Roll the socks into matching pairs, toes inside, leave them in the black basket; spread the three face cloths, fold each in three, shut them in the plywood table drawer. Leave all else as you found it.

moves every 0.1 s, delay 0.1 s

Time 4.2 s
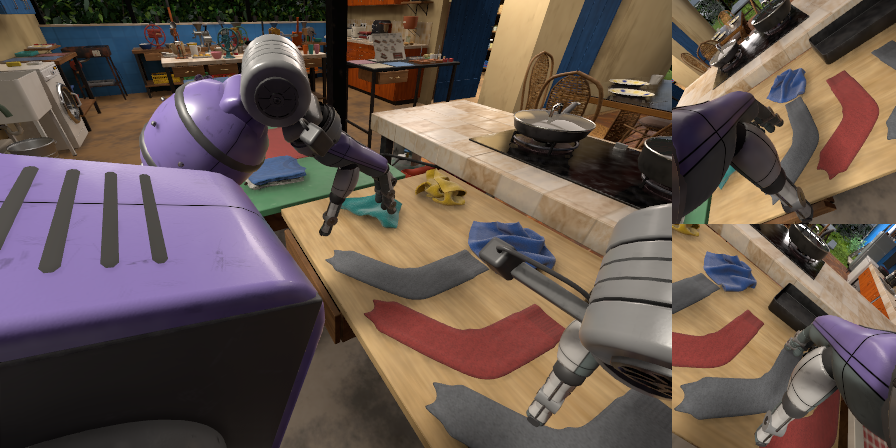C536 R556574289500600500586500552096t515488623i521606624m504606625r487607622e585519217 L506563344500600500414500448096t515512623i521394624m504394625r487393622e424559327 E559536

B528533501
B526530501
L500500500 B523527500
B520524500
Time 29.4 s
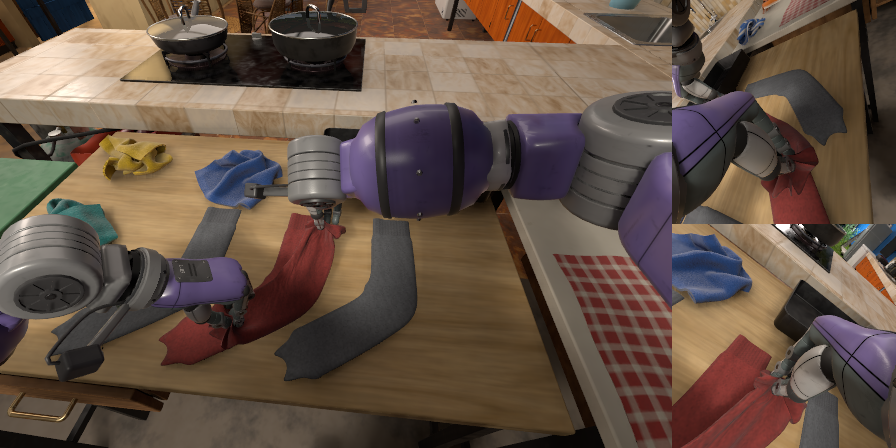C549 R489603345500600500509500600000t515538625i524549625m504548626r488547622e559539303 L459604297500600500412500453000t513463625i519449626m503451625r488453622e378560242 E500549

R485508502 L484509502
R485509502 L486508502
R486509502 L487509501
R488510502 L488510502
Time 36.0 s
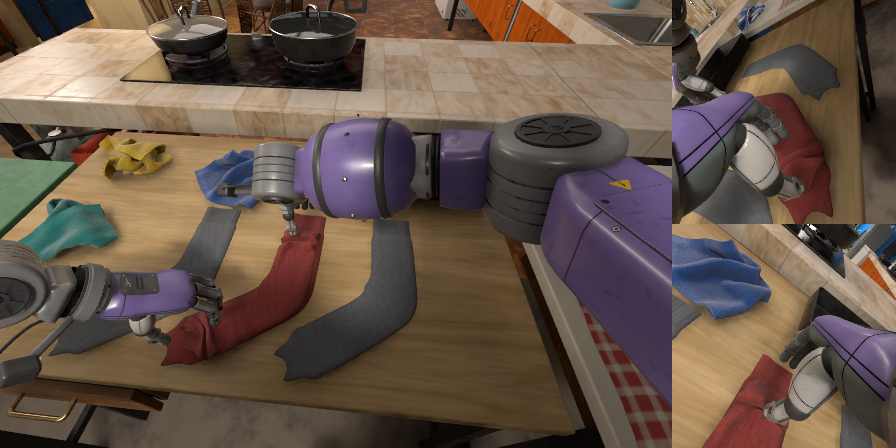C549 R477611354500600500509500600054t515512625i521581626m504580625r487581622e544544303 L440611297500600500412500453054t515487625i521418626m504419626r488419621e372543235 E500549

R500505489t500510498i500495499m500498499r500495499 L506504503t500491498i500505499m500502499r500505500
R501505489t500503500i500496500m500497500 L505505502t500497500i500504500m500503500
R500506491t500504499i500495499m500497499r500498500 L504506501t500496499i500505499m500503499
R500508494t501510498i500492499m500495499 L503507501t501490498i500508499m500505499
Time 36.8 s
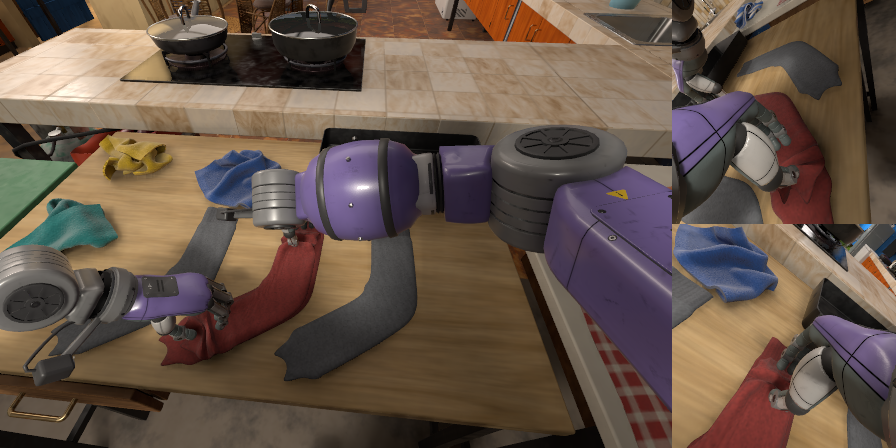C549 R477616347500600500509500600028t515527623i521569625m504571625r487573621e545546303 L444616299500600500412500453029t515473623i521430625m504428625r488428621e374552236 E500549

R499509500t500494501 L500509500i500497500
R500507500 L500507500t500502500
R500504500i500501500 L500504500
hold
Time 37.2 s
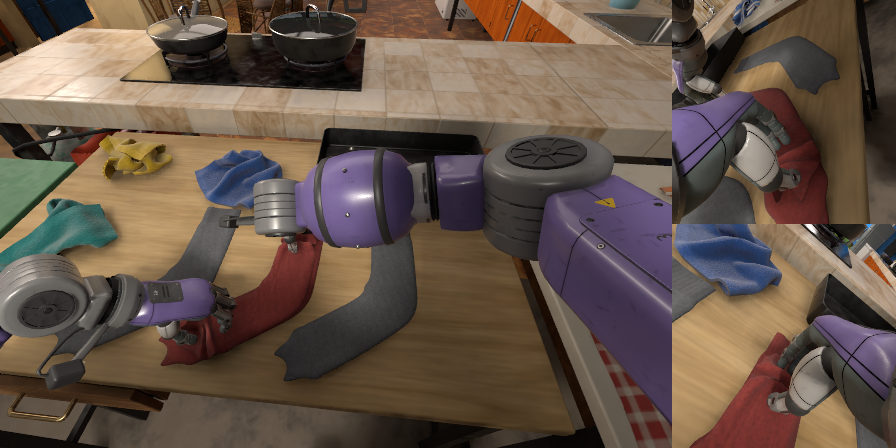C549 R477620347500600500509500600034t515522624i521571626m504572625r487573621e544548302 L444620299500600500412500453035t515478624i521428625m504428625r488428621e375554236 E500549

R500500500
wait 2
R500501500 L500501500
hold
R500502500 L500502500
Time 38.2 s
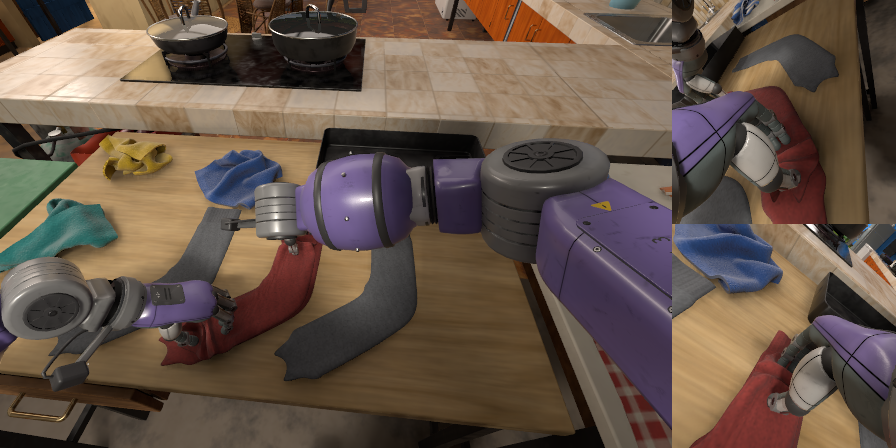C549 R477621347500600500509500600035t515522624i521572626m504572625r487573621e544549302 L444621299500600500412500453035t515478624i521428625m504428625r488428621e375555236 E500549

R500502500
R500502500 L500502500
R500502500
hold
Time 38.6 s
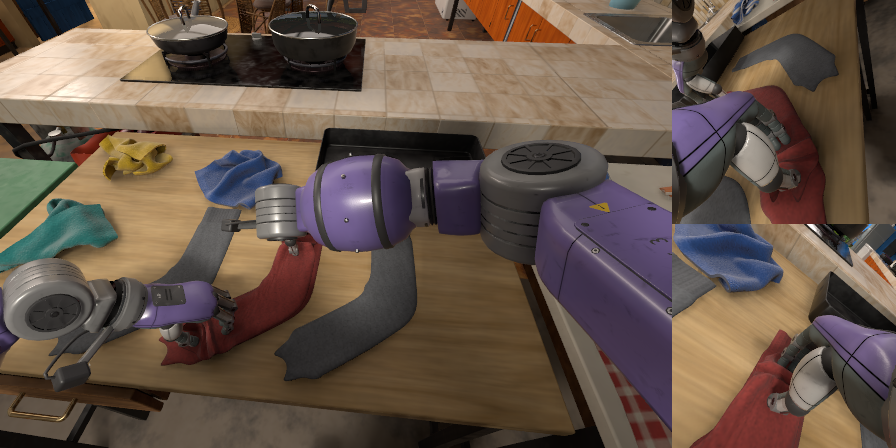C549 R477622347500600500509500600035t515522624i521572626m504572625r487573621e544549302 L444622299500600500412500453035t515478624i521428625m504428625r488428621e375555236 E500549

hold
Ri500500499
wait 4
Rt500496500i499503501m500503500r500503500 Lt500503500i500497501m500497500r500497500
R500502501t500489500i499510501m500509500r500509500 L499502499t500510500i500490501m500490500r500491500
R500502502t500482499i499517500m500514500r500514500 L498502499t500518500i500483500m500482500r500486500
R501501503t500476499i500524499m500518500r500516500 L498501499t500520499i500480499m500481499r500488500
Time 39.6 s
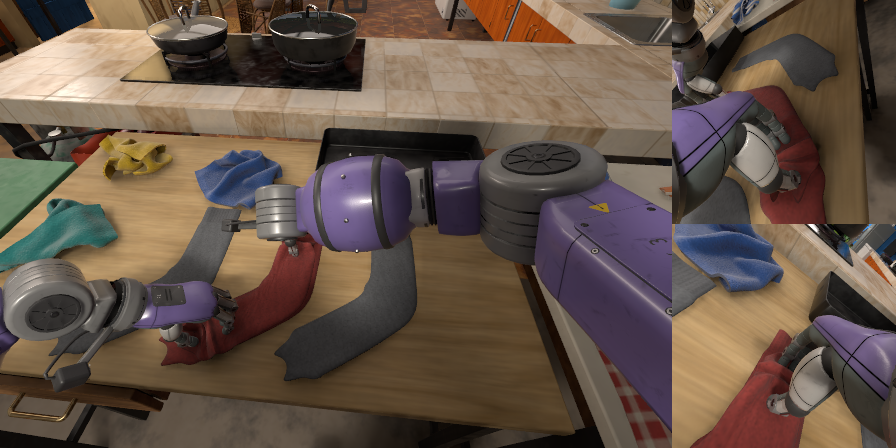C549 R477622347500600500509500600041t515519624i520575625m504575625r487576621e544550302 L444622299500600500412500453040t515481624i521426626m504425625r488424621e375555236 E500549

R501501504t500478498i500522498m500516500r500512500 L498501499t500516498i500484498m499484499
R501501505t500484498i500515498m500513499 L498501499t500509499i500490499
R500501504m500509499 L498501499t500499501i500498500m500497501r500501500
R500501503t500500501i501498501m500503500r500499500 L498501499t500485501i500509501m500506501r500503500
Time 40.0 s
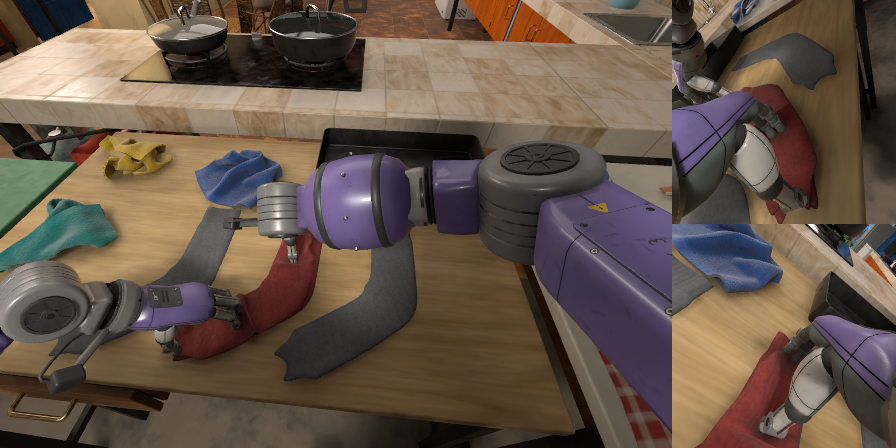C549 R477622349500600500509500600087t515495623i520601624m504593625r487592621e544550302 L443622298500600500412500453081t515501623i521405624m504405624r488412621e374554235 E500549

R500501503t500516502i501488502m500495500r500496500 L498501499t501476500i500516501m500510501
R500501503t501526502i500482503m500490501 L497502498t501476499i500516501m500511500
R500502503t501527500i500484501m500491500r500497500 L497502498t501483498i500513499m500510499r500504500
R500502503t501520499i500489500m500493500r500497500 L497502499t500492499i500510499m500509500r500509500
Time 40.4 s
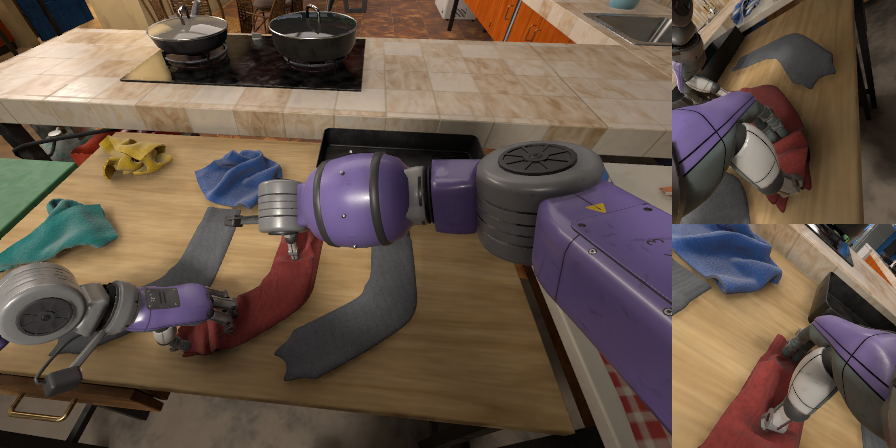C549 R477622350500600500509500600072t515504625i521591626m504592625r487590621e543550302 L442622298500600500412500453050t516480624i521417626m504413625r488415621e374552235 E500549

R501502504t500511499m500494500r500494500 L497502499t500499500i500508499m500508500r500511500
R501502505t500507499i500495499m500492500r500489500 L497501499t499502501m500506501r500509500
R501502505t499504499m500493500r500490500 L497502498t499503500m500505500r500506500
Rt499503499m500495500r500492500 Lt499503500i500504500m500504500r500505500
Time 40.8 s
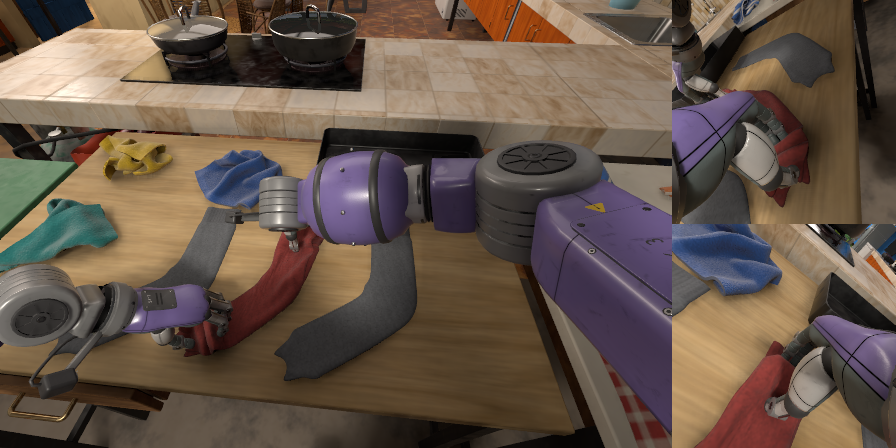C549 R477622351500600500509500600050t516517625i521580626m504582625r487583621e543550302 L441622298500600500412500453035t516474623i521425625m504422625r488426621e374551234 E500549

R500501501i500499500m500496500r500495500 Li500503500
Rt499502500r500496500 Lt500503501
Rt499501500 Li500502500
Rr500498500
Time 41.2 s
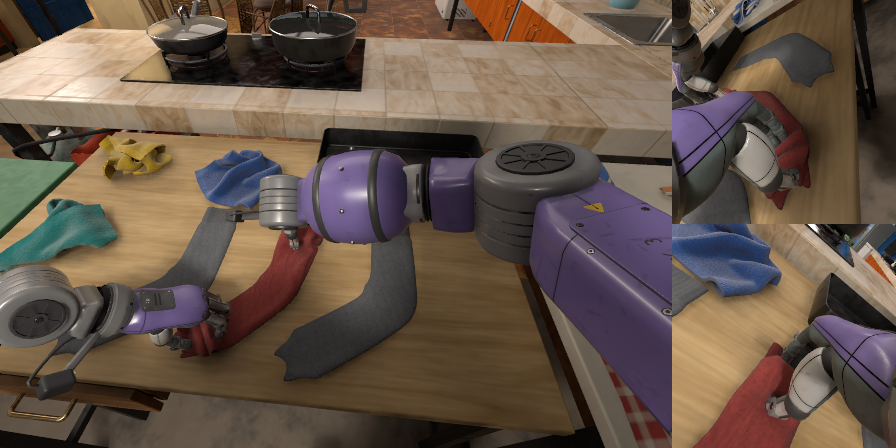C549 R477622352500600500509500600045t516517624i521578625m504577625r487574622e542550302 L441622297500600500412501453037t515477624i520426625m504424625r488430622e373551234 E500549

Lr500501500
hold
Lt500501500
L499501499
R501496500t499500500 L499497499
R501491500 L499492499
R500486501 L499487500r500501500
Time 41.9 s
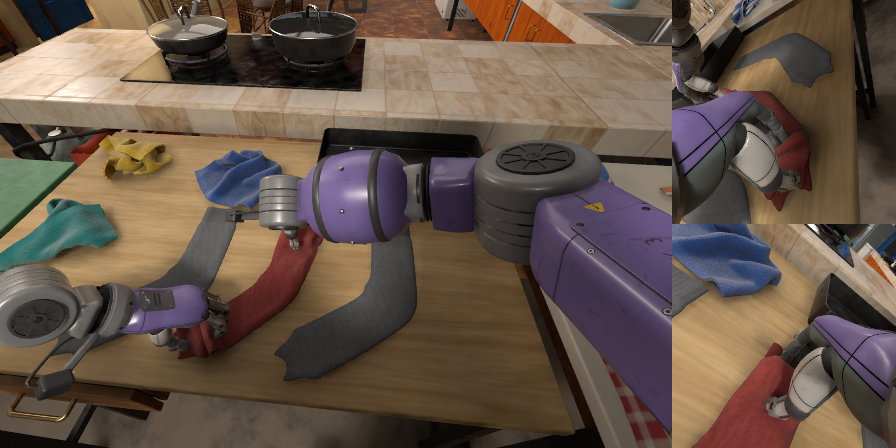C549 R477621352500600500509500600045t515517624i521578625m504576625r487572621e543549302 L441621297500600500412500453038t515479624i520426625m504425625r488431622e373550234 E500549

R500484500r500499500 L500485500t500506500i501494500m500495500r500490500
R500483500 L500483500t500512500i501488500m500490500r500489500
R500483500t500494500i500505500m500506500r500511500 L500483500t500514500i500487500m500488500r500484500
R500485500t500489500i500510500m500512500r500516500 L500486500r500489500
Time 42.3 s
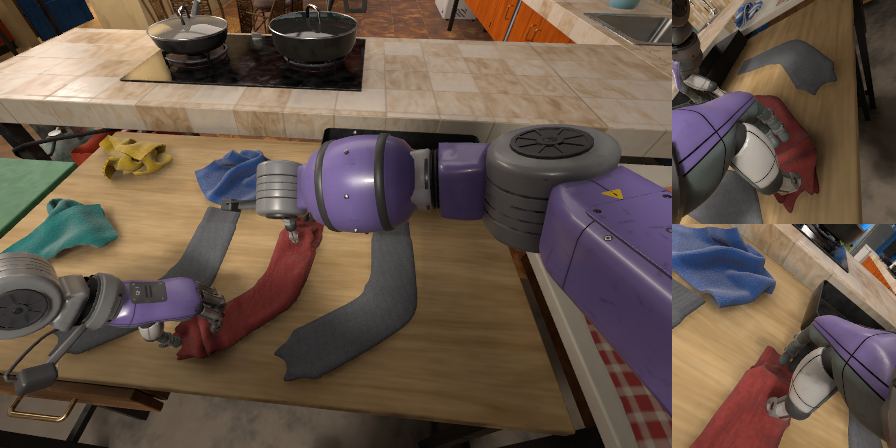C549 R477615352500600500509500600045t515517624i521578625m504576625r487571621e544545303 L441615297500600500412500453048t515484624i521421625m504421625r488423622e372545234 E500549

R500489500t500485500i500514500m500515500r500515501 L500488500
R500494500r500512500 L500493500t500501500
Ri500505500 Lr500499500
hold
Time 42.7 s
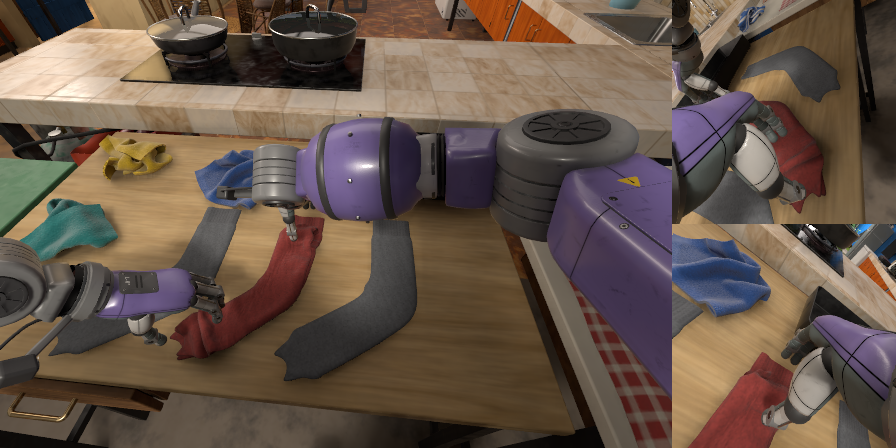C549 R477610352500600500509500600073t515503624i521591625m504591625r487589622e545543304 L441610297500600500412500453066t515494624i521413625m504413625r488413622e371541234 E500549

hold
R507495498t500505500i500496500m500497500r500498500 L499500500500500499500t500497500i500503500m500503500r500503500
R515489496500499500500t500511500i500491500m500491500r500492500 L497500499t500491500i500509500m500508500r500508500
R521485495500498500500t500509500i500493500 L496501499500499499500t500488500i500512500m500512500r500512500
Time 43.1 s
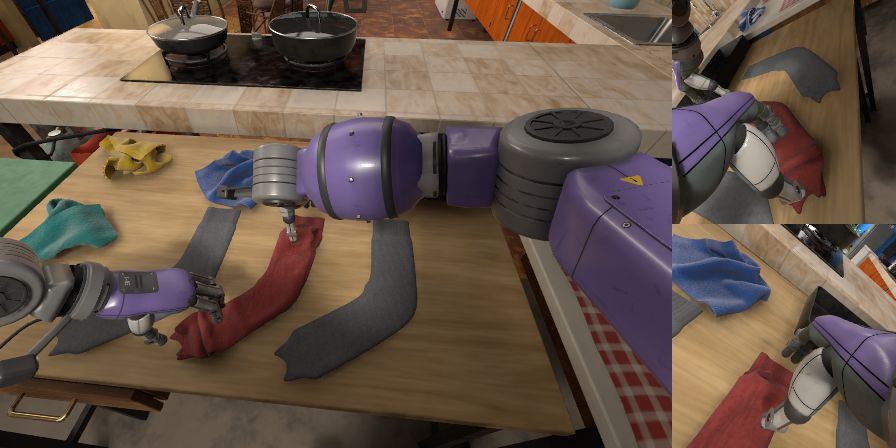C549 R478609352500600500509500600074t515502624i521591625m504591625r487593622e546542304 L441610297500600500412500453065t515493624i521414625m504414625r488413622e371541234 E500549

R523484494500498500500t501507500m500498500r500493500 L496501499501499499500t500488500i500512500m500512500r500512500
R526483493499498500500t500501500i500498500m500499500r500499500 L495501499501499499500t500490500i500505500m500510500r500507500
R528483493499497500500r500495500 L495501498501499499500t500498500i500505500m500505500r500505500
R532484492500497500500t500508500i500494500m500496500 L495502498501499498500t500497500m500503500r500504500
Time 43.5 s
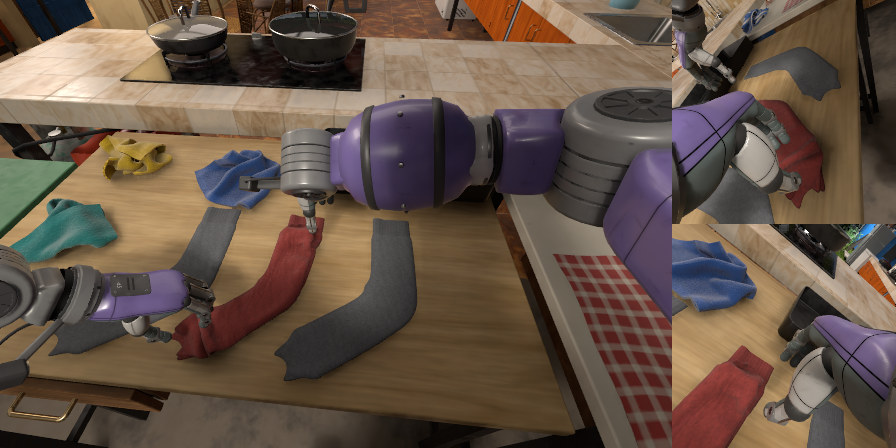C549 R490601349500600500505500600058t515511624i521584625m504585625r487584622e562536302 L438610296502600501413502451035t515478624i521427625m504429625r488427622e371536234 E500549

R533486491500497500500t500502500i500498500m500498500r500498500 L496502498501499498500t500499500i500501500m501500500
R535488491499497499500t500502500i500499500r500499500 L495503498501499498500t501491498i500504499m500502499
R536491490499497499500t501509499i500494500m500497500 L495504499501498498500t500499500i500501500m500500501
R538492490500496500500t500499500i500498500m500498500 L496504499t501492499i500505500m500502500
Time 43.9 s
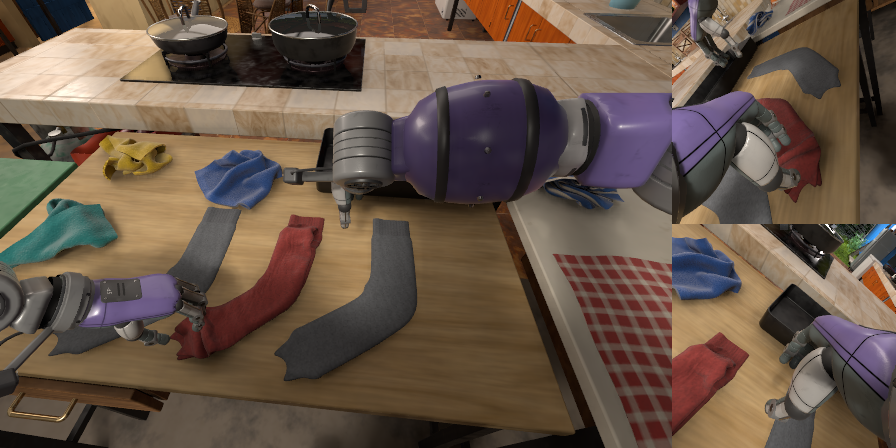C549 R503596345500600500501500600052t515515624i521581625m504582625r487581622e574532299 L437611296505600502413505450030t515476624i521430625m504430625r488430622e370532233 E500549

R540492490500496500500t500503500i500497500m500498500 L497504499501499499500t500502501i500499501m500500501
R541493490499496500500t500495500i500502500 L497504498501499498500
R540494490499496500500t500497500 L497504499501498498500m500499500
R539494490500496500500 L498504500
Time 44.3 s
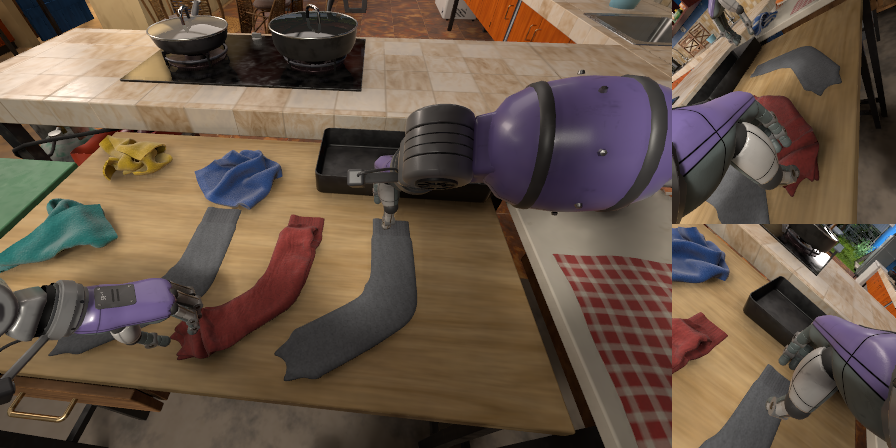C549 R520592341500600500495500600046t515517624i521578625m504580625r487580622e591530289 L435613295507600504415508449027t515474624i521432626m504431626r488430622e370530233 E500549

R540494490500496500500 L499504499501499499500t500501500
R540495490500496500500 L499505499
R539496490500497500500 L499506499500500499500
R536497490499497500500 L500506499
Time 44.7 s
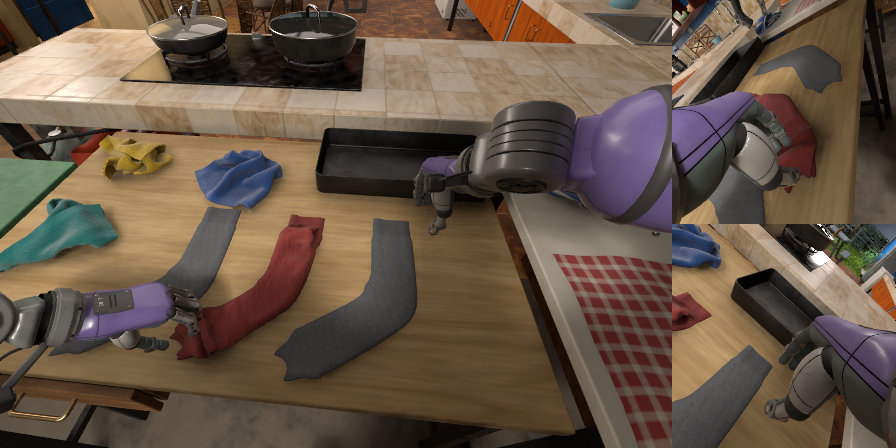C549 R538590336500600501489499599050t515515624i521579625m504580625r487580622e606529275 L435615295509599505416510447030t515475624i521431626m504431625r488430622e370530233 E500549

R534498491499497499500 L500506500
R532499492500497499500 L500506500501500499500
R529499493500497500500 L500506500
R526499494 L499506499
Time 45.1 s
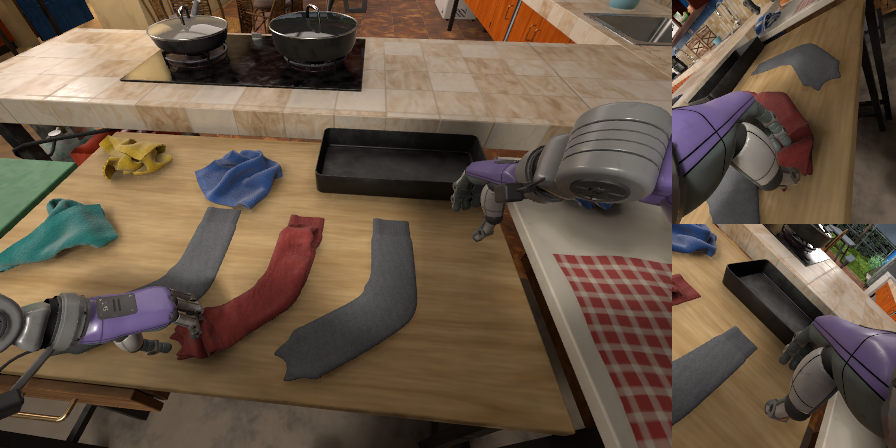C549 R553589332500600500484500599050t515515624i521579625m504580625r487580622e615529261 L435617295510599506416512447030t515475624i521431626m504431625r488430622e370532233 E500549

R523499495500499500500 L499505500
R512500497500499500500
hold
R500500500 L500500500
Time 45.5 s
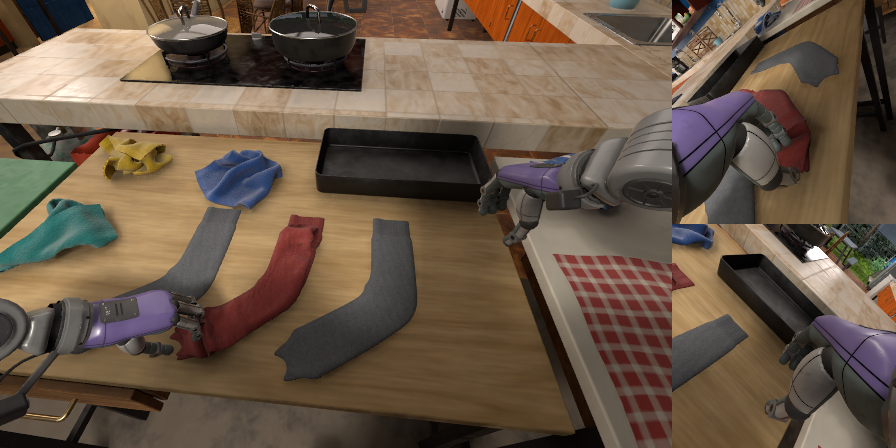C549 R562588330500600500482500598050t515515624i521579625m504580625r487580622e619529252 L434619295511599506416512447030t515475624i521431626m504431625r488430622e370534233 E500549

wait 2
L500502500
L500503500
L500503500
L500503500
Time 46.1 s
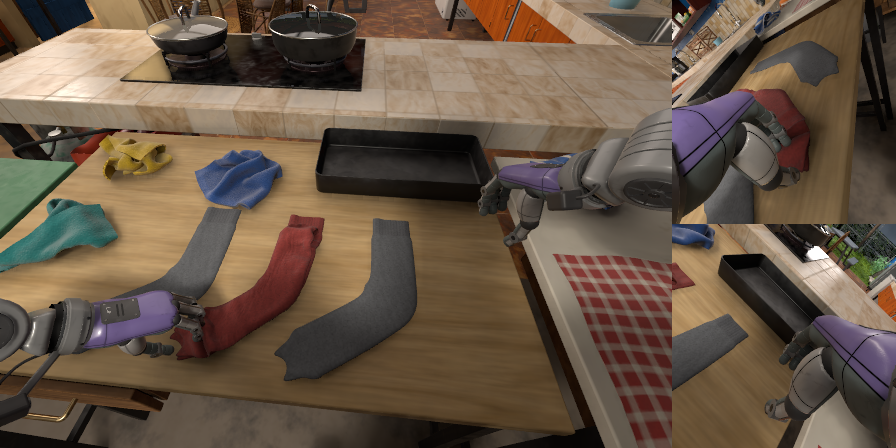C549 R562588330500600500482500598050t515515624i521579625m504580625r487580622e619529252 L435620295510599506416512448030t515475624i521431626m504431625r488430622e370534233 E500549

L500504500
L500504500
L500503500
L500503500
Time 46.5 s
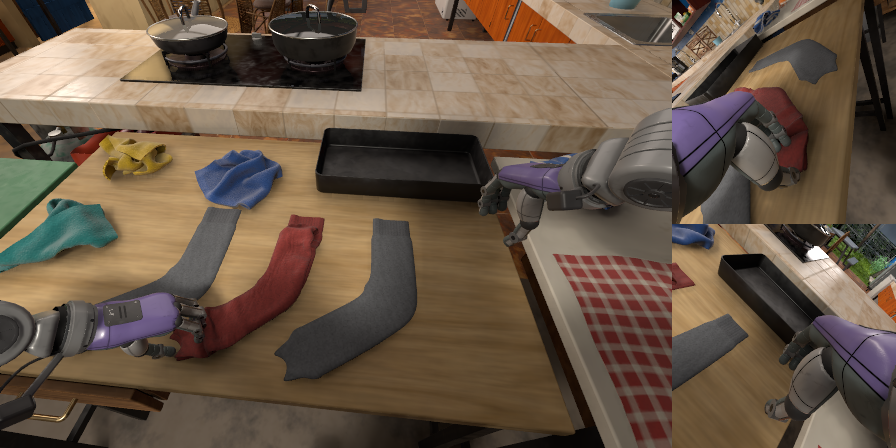C549 R562588330500600500482500598050t515515624i521579625m504580625r487580622e619529252 L435622295510599506416512448030t515475624i521431626m504431625r488430622e371536233 E500549

L500504500
L500500500
hold
hold
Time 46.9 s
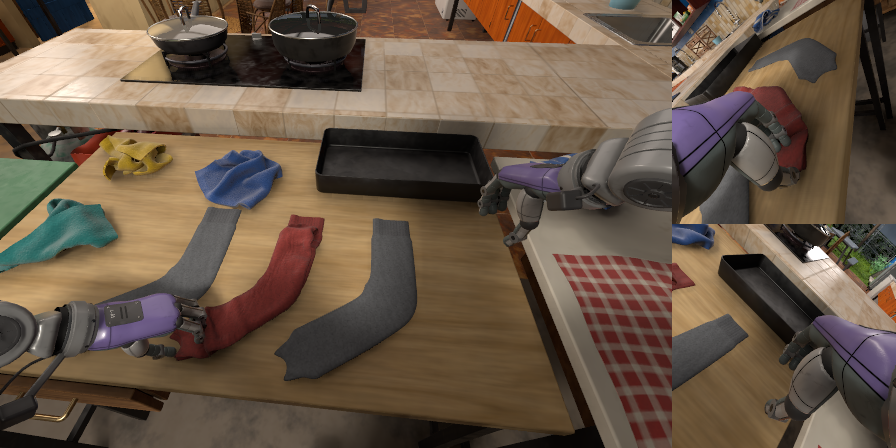C549 R562588330500600500482500598050t515515624i521579625m504580625r487580622e619529252 L434622295510599506416512447030t515475624i521431626m504431625r488430622e371536233 E500549

hold
hold
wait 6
L500501500499500502500
L501502500498500503500
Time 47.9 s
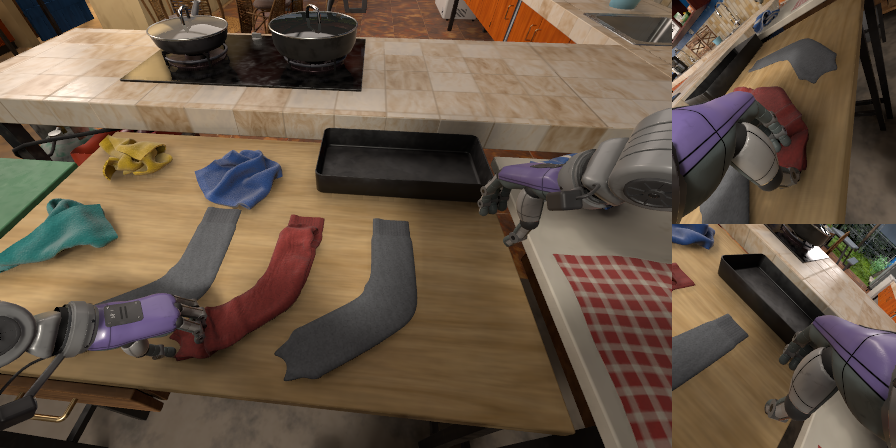C549 R562588330500600500482500598050t515515624i521579625m504580625r487580622e619529252 L435622295510599506416512448030t515476624i521431626m504431625r488430622e371536232 E500549

L501502501498500503500
L500502500498500503500
L500502500
hold
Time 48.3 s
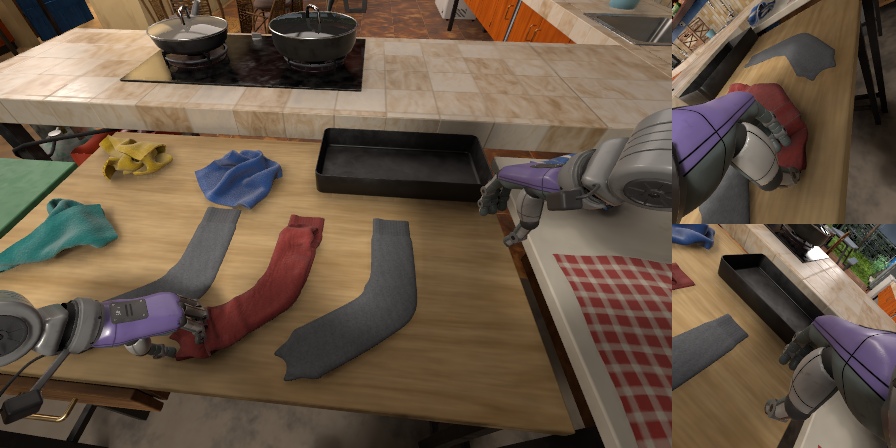C549 R562588330500600500482500598050t515515624i521579625m504580625r487580622e619529252 L435622295506600503415507447030t515475624i521431626m504431625r488430622e371538233 E500549

hold
Li501500499
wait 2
Lt499501500
hold
Li500500501
hold
Lt499496500i499502500m500504500r500505500
Lt500495500i500505500
Li500505500m500504500r500506500
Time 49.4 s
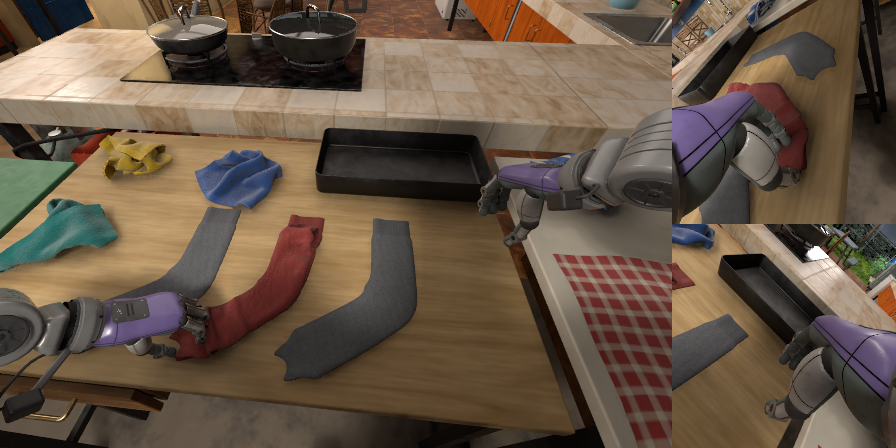C549 R562588330500600500482500598050t515515624i521579625m504580625r487580622e619529252 L435622295506600503415506447029t515475624i521431625m504432625r488432622e371539233 E500549

Lt500495500i500505500m500504500r500506500
L500503499t500496500i500505500m500504500r500506500
Lt500496500i500506500m500504500r500506500
L499502499t500496500i500506500m500504500r500506500
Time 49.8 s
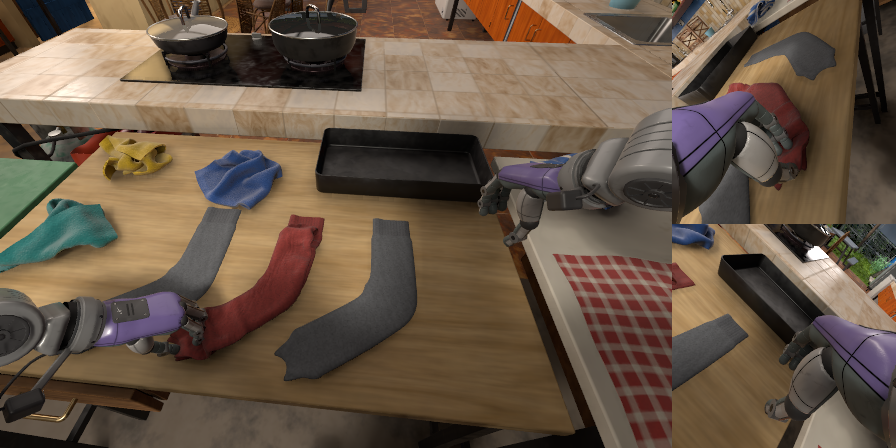C549 R562588330500600500482500598050t515515624i521579625m504580625r487580622e619529252 L435622295506600503415507447017t515469624i521437626m504437625r488439622e371539233 E500549

Lt500496500i500506500m500504501r500506500
Lt500495500i500507500m500504501r500506500
Lt500495500i500507499m500505500r500506499
Lt500495500i500508499m500506500r500506499
